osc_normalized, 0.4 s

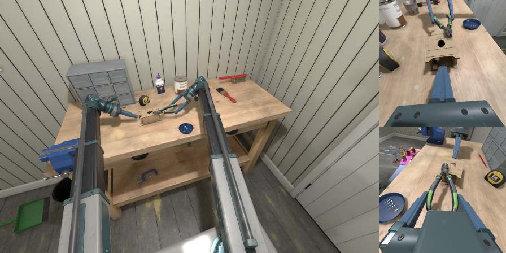R 840 -196 943, -10 82 -56, 99 13 1, 75. L 856 45 930, -1 -79 -61, -100 1 0, 0. Camera 41 -28 1544, 69 -24 -68, -33 -94 0

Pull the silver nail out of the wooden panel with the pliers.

[0.000, -0.004, 0.043, 0.051, 0.009, 0.001, -0.64, 0.000, 0.000, 0.000, 0.000, 0.000, 0.000, 1.00]
